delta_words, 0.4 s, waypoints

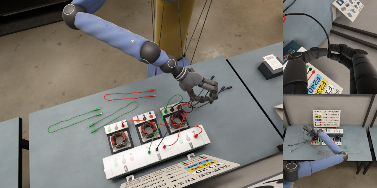R 288 732 351, 77 51 -38, 55 -84 -2, 3, tips 0 -16 159, 15 7 160, -15 11 161. Base. Camera 992, -4 89 46, 100 5 0

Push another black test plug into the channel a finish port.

R left 59 up 14 near 83 tipaway 26 cw 28 tipright 31 close 3t500510494i500493496m500490495 B500500500
